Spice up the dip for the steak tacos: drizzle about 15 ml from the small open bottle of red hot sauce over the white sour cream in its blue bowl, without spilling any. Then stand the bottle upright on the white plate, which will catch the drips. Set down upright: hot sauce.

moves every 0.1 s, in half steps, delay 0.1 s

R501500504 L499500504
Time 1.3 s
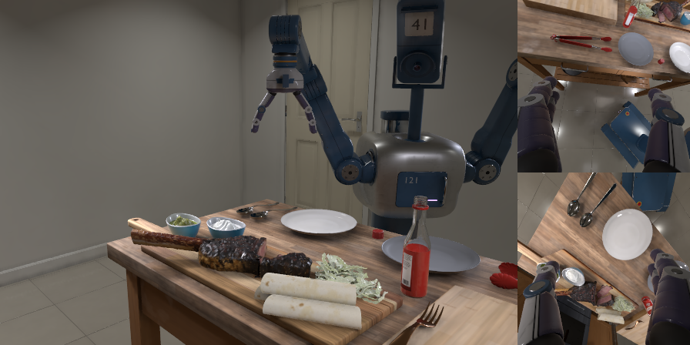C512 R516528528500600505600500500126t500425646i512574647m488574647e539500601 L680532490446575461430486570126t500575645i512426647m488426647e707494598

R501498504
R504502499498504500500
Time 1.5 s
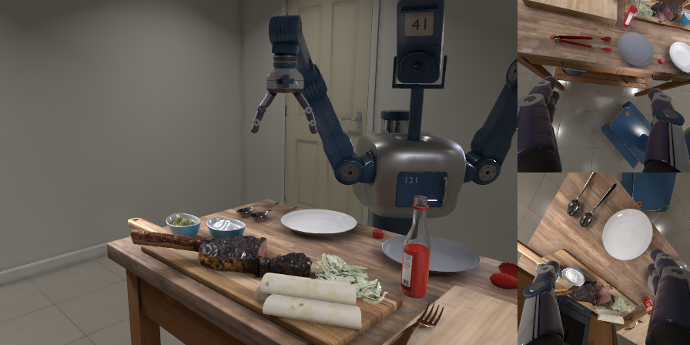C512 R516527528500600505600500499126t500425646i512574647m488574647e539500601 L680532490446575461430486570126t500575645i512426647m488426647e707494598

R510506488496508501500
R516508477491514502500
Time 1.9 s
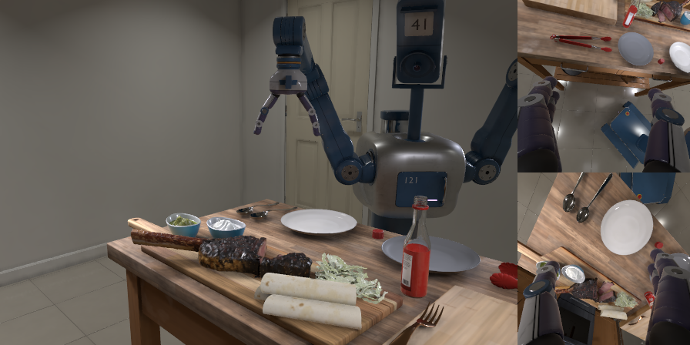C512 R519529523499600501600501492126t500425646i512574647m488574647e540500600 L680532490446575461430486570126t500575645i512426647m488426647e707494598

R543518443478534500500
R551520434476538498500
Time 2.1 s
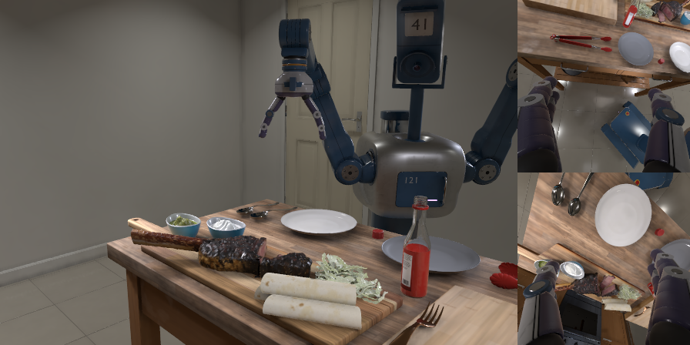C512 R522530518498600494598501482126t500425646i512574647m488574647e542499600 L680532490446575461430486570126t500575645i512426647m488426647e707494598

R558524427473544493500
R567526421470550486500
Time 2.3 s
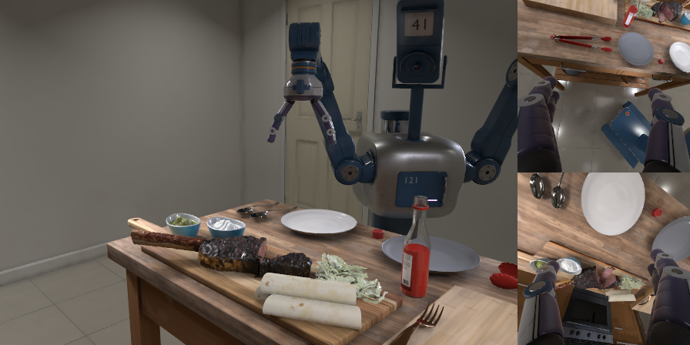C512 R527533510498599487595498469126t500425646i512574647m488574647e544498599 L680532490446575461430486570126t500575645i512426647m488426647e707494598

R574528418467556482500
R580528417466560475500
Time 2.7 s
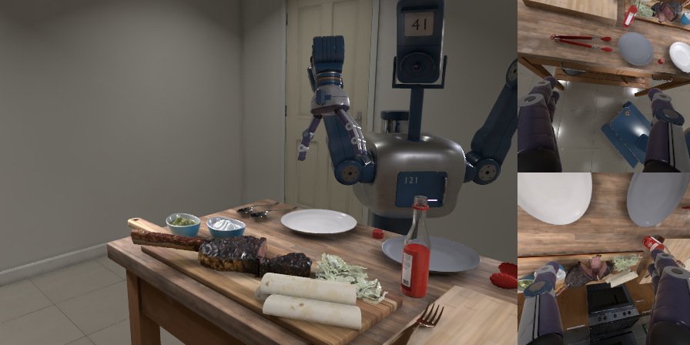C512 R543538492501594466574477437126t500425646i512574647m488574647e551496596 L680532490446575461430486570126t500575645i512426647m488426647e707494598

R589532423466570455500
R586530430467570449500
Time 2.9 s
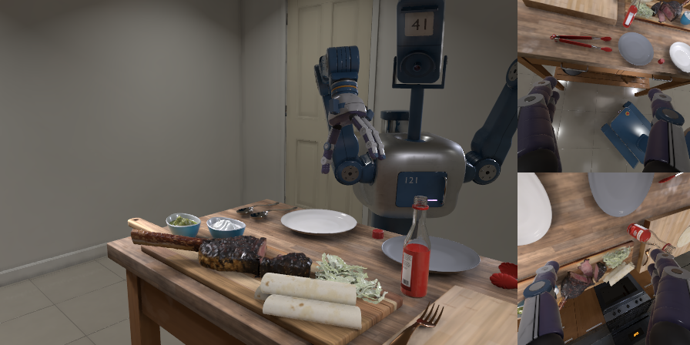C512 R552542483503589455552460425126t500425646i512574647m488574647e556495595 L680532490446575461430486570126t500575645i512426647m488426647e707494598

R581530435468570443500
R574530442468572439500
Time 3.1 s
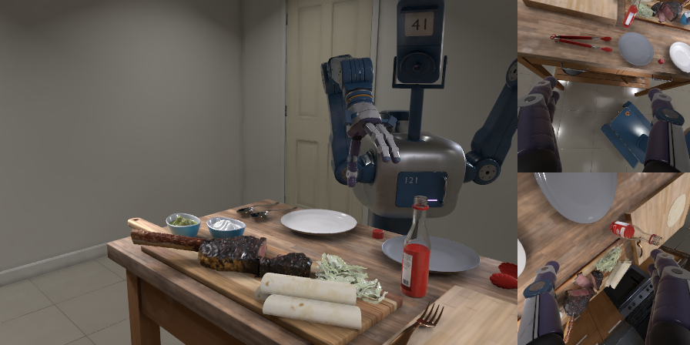C512 R560545475506583444525445420126t500425646i512574647m488574647e560495594 L680532490446575461430486570126t500575645i512426647m488426647e707494598

R567530447469572433500
R557528456472570432500
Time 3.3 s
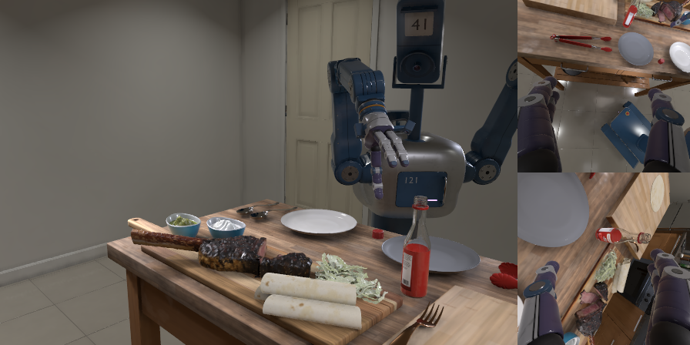C512 R568548468507575434491435425126t500425646i512574647m488574647e565494593 L680532490446575461430486570126t500575645i512426647m488426647e707494598

R545526466472566432500
R535524474472564432500
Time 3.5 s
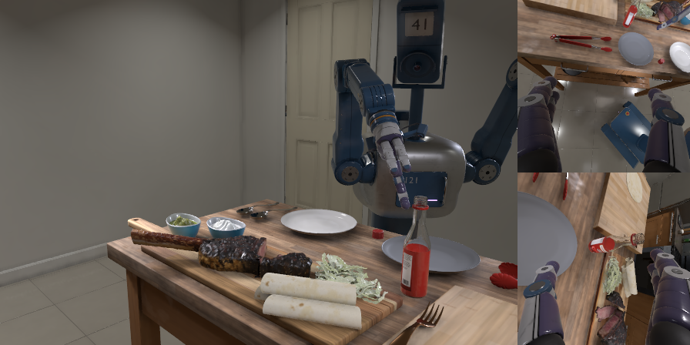C512 R573551463506567426458434437126t500425646i512574647m488574647e569494591 L680532490446575461430486570126t500575645i512426647m488426647e707494598

R524522482473558434500
R518524491475554436500
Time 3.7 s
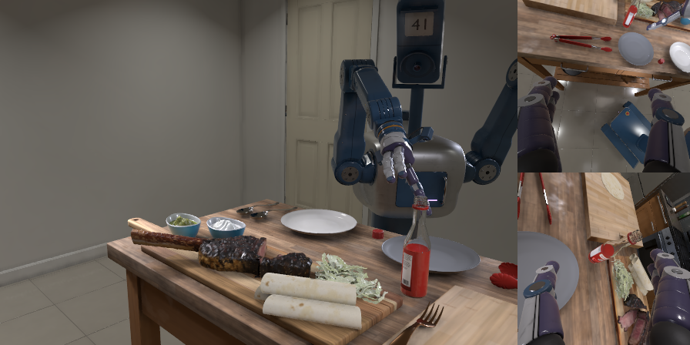C512 R576553460504558419432442455126t500425646i512574647m488574647e574494590 L680532490446575461430486570126t500575645i512426647m488426647e707494598

R510524500474550442500
R504516503475544449500
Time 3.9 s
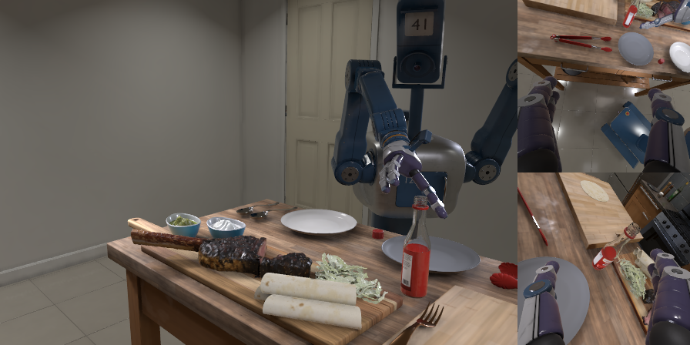C512 R578556459500551414414456474126t500425646i512574647m488574647e578494590 L680532490446575461430486570126t500575645i512426647m488426647e707494598

R497510504474538453500
R495510507477532457500
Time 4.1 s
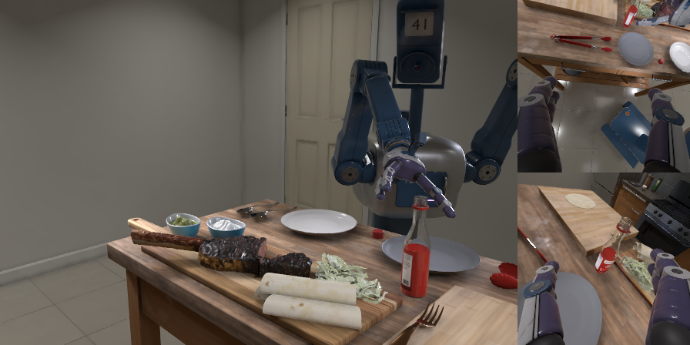C512 R577556458494543410405470492126t500425646i512574647m488574647e582495589 L680532490446575461430486570126t500575645i512426647m488426647e707494598

R492510509480526464500
R492508509483522470500
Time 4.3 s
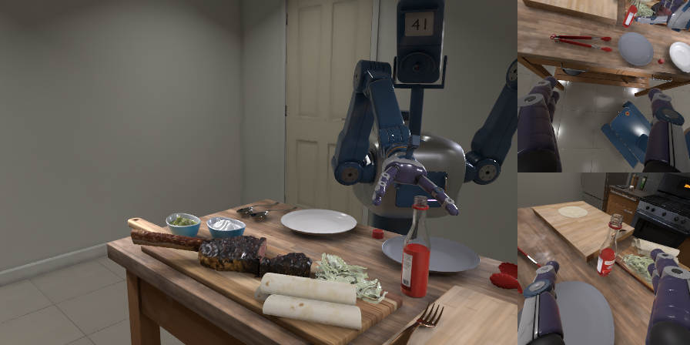C512 R576558459490536407401487506126t500425646i512574647m488574647e585496588 L680532490446575461430486570126t500575645i512426647m488426647e707494598

R494504509488516477500
R496500509490512486500
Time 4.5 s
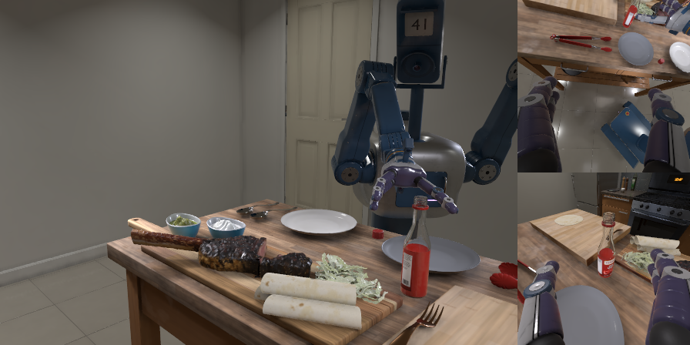C512 R576558459487533407401495512126t500425646i512574647m488574647e586496588 L680532490446575461430486570126t500575645i512426647m488426647e707494598

R497498508495506493500
hold
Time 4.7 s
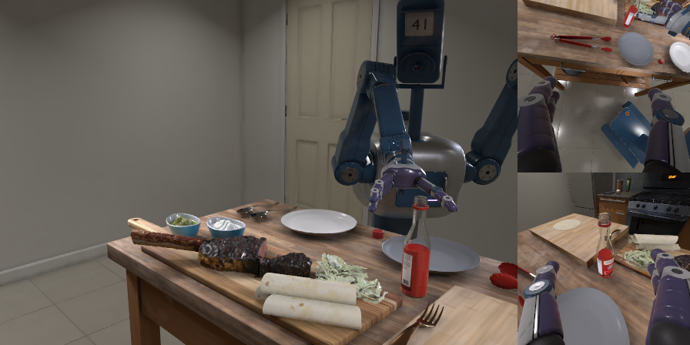C512 R575558460485531406401500516126t500425646i512574647m488574647e588496588 L680532490446575461430486570126t500575645i512426647m488426647e707494598

hold
hold
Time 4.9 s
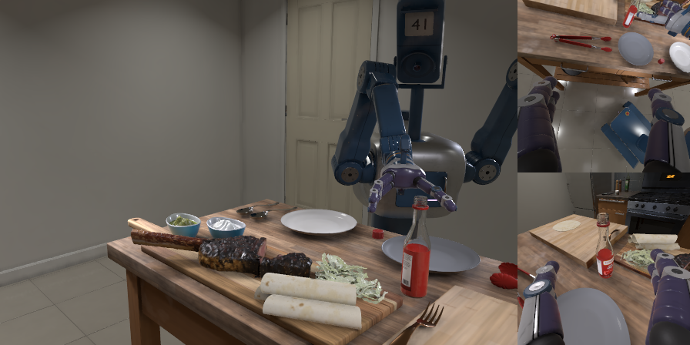C512 R575558460485531406401500516126t500425646i512574647m488574647e588496588 L680532490446575461430486570126t500575645i512426647m488426647e707494598

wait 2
R502496509
hold
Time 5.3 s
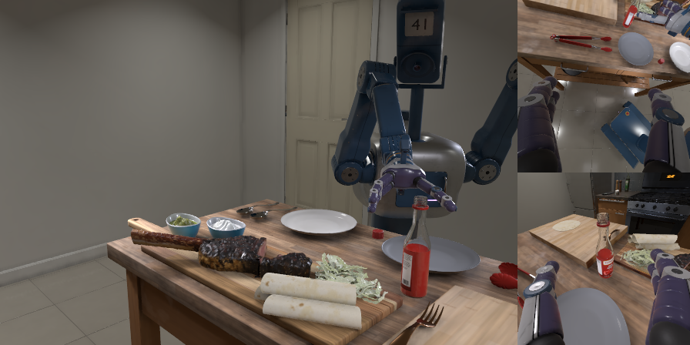C512 R575558460485531406401500516126t500425646i512574647m488574647e588496588 L680532490446575461430486570126t500575645i512426647m488426647e707494598

hold
hold
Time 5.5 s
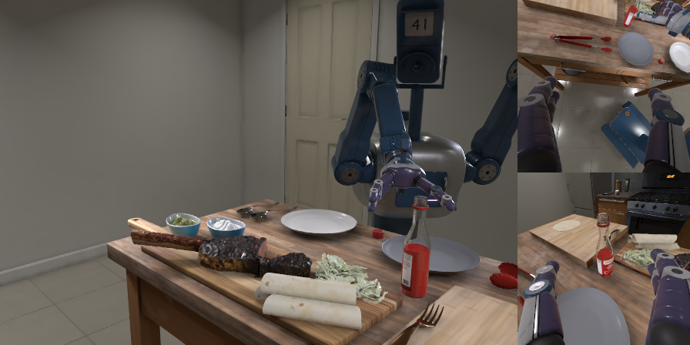C512 R575558460485531406401500516126t500425646i512574647m488574647e588496588 L680532490446575461430486570126t500575645i512426647m488426647e707494598

R502500502t500501500i500499500m500499500
R500504498t500512500i500488500m500488500
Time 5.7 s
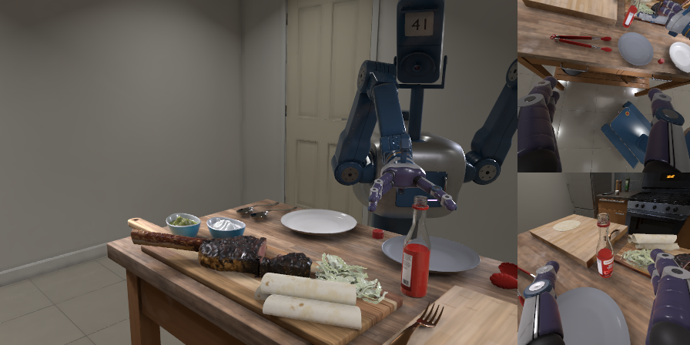C512 R575558460485531406401500516126t500425646i512574647m488574647e588496588 L680532490446575461430486570126t500575645i512426647m488426647e707494598

R498508491
R495518481t500511499i500489499m500489499
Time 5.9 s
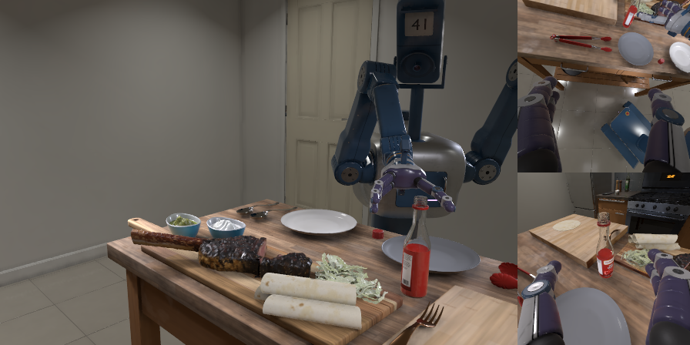C512 R575559459485531406401500516118t500432646i512567647m488567647e588496588 L680532490446575461430486570126t500575645i512426647m488426647e707494598

R493528470t500507499i500490499m500490499
R492538456t500506500i500489500m500489500
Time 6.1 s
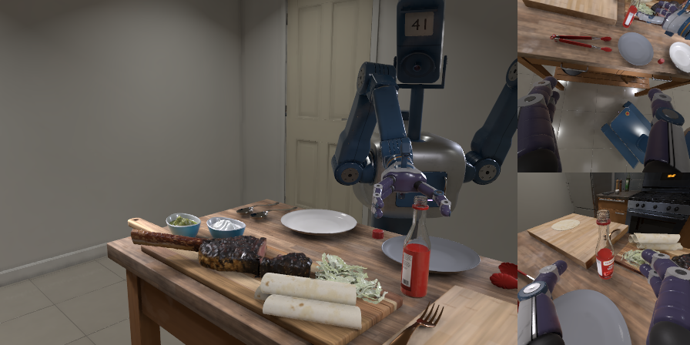C512 R575561457485531406401500516105t500438645i512560647m488560647e587497585 L680532490446575461430486570126t500575645i512426647m488426647e707494598

R489544447498500500500t500506500i500488500m500488500
R487548447t500506500i500487500m500487500
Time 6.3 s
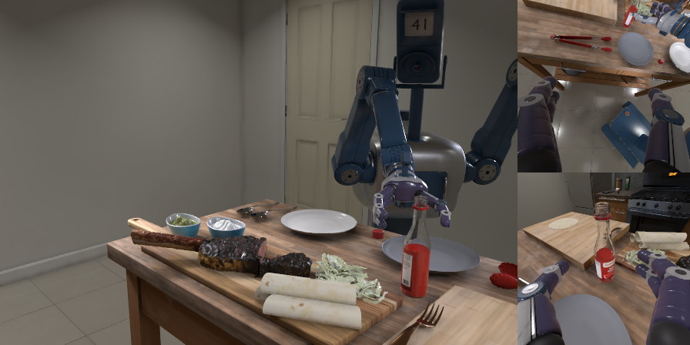C512 R574565451485531406401500516095t500442646i512553647m488553647e585500580 L680532490446575461430486570126t500575645i512426647m488426647e707494598

R489544451t500507500i500488500m500488500
R491534460t500508500i500495500m500495500
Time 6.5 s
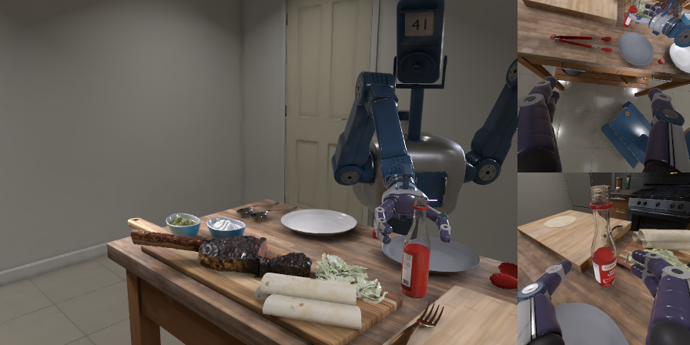C512 R572570445485531406401500516083t500445646i512546646m488546646e583504573 L680532490446575461430486570126t500575645i512426647m488426647e707494598

R493526470t500502500i500495500m500495500
R495518481t500502500i500495500m500495500
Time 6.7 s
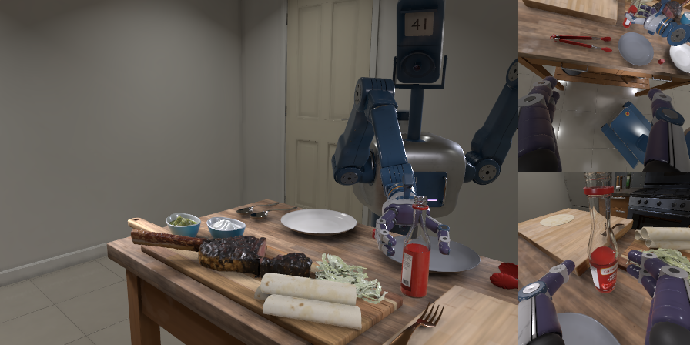C512 R571574441485531406401500516075t500450646i512542647m488542647e581507568 L680532490446575461430486570126t500575645i512426647m488426647e707494598

R498512489t500503500
Rt500506500i500495500m500495500
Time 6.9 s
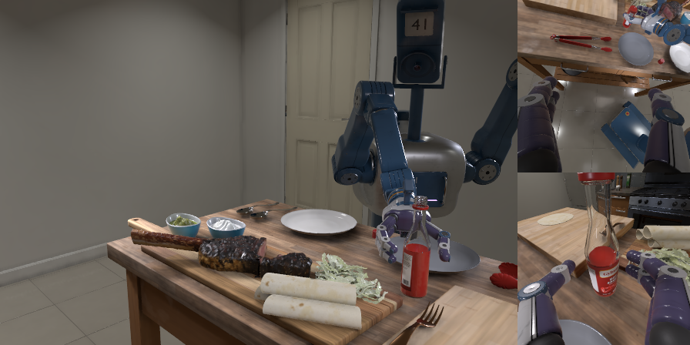C512 R571576438485531406401500516072t500450646i512539647m488539647e580509565 L680532490446575461430486570126t500575645i512426647m488426647e707494598

R500500502t500506500i500495500m500495500
Rt500505500i500495500m500495500
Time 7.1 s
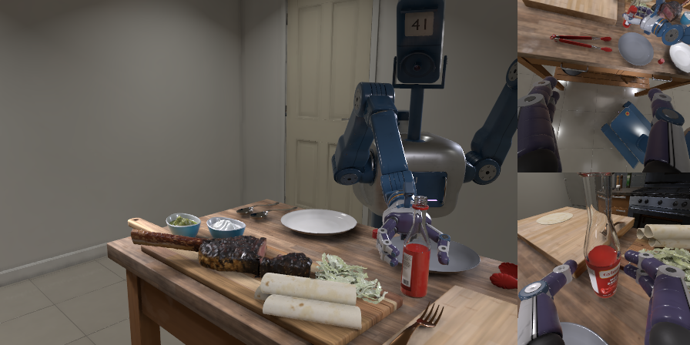C512 R571576438485531406401500516064t500455646i512536647m488536647e580510564 L680532490446575461430486570126t500575645i512426647m488426647e707494598

Rt500505500i500495500m500495500
Rt500505500i500495500m500495500
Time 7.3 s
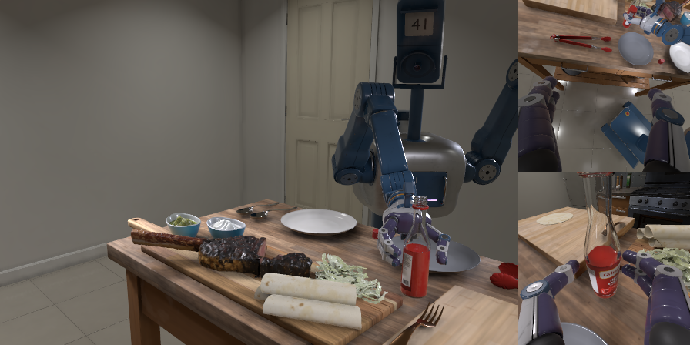C512 R571576438485531406401500516060t500456646i512534647m488534647e580510564 L680532490446575461430486570126t500575645i512426647m488426647e707494598

Rt500505500i500495500m500495500
Rt500505500i500495500m500495500
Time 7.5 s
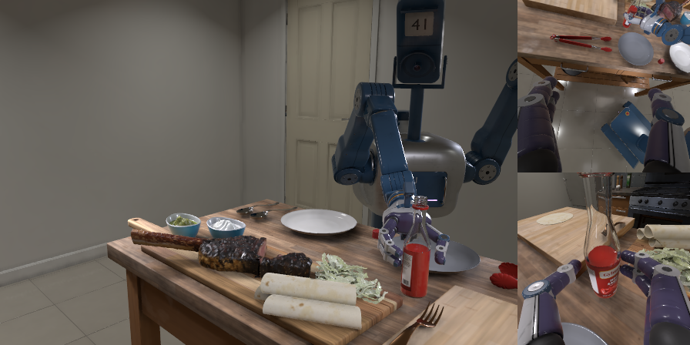C512 R571576438485531406401500516054t500459646i512531647m488531647e580510564 L680532490446575461430486570126t500575645i512426647m488426647e707494598

Rt500505500i500495500m500495500
Rt500505500i500495500m500495500
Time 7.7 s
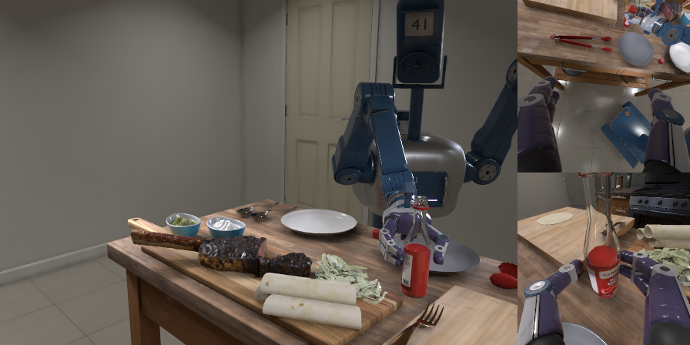C512 R571576438485531406401500516049t500462646i512529647m488529647e580510564 L680532490446575461430486570126t500575645i512426647m488426647e707494598

Rt500505500i500495500m500495500
Rt500505500i500495500m500501500
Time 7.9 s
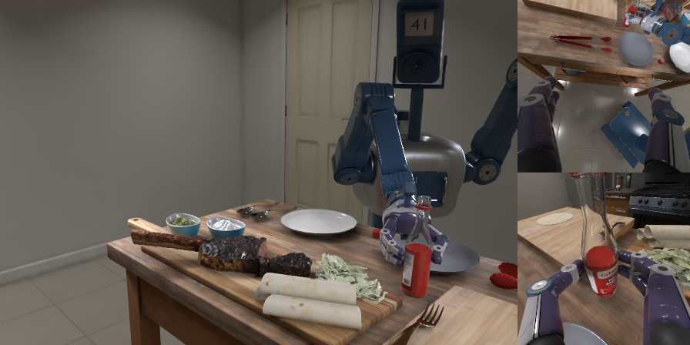C512 R571576438485531406401500516044t500465646i512526647m488526647e580510564 L680532490446575461430486570126t500575645i512426647m488426647e707494598

Rt500501500i500499500m500499500
Rt500508498i500493498m500492498
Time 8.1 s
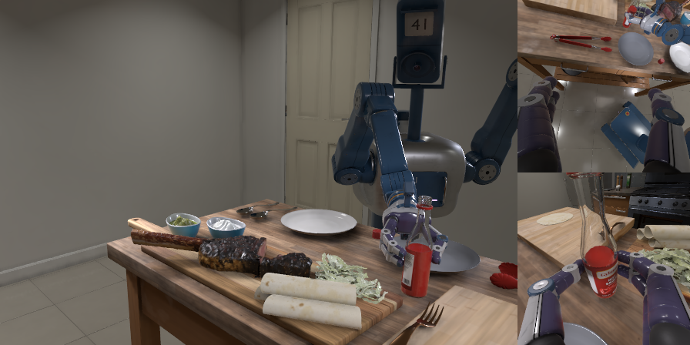C512 R571576438485531406401500516042t500467646i512525647m488527647e580510564 L680532490446575461430486570126t500575645i512426647m488426647e707494598

Rt500516496i500487496m500485496
Rt500522493i500482494m500482494
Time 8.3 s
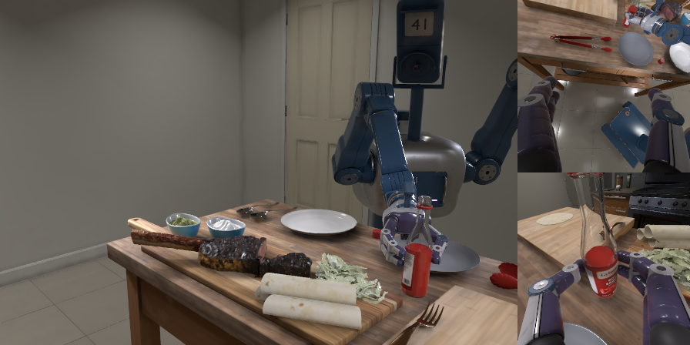C512 R571576438485531406401500516040t500468645i512524647m488525647e580510564 L680532490446575461430486570126t500575645i512426647m488426647e707494598

hold
Rt500522493m500482494
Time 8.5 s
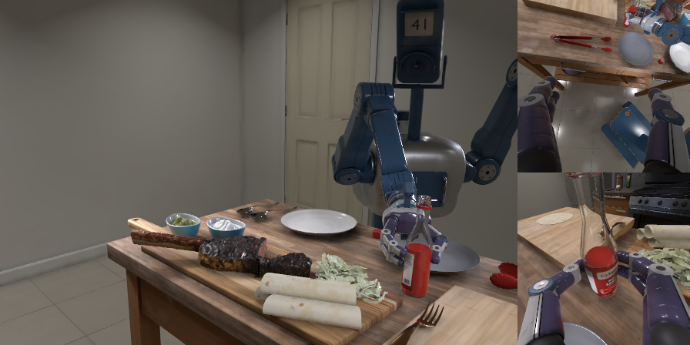C512 R571576438485531406401500516039t500468645i512524646m488525646e580510564 L680532490446575461430486570126t500575645i512426647m488426647e707494598

Ri500483495
hold
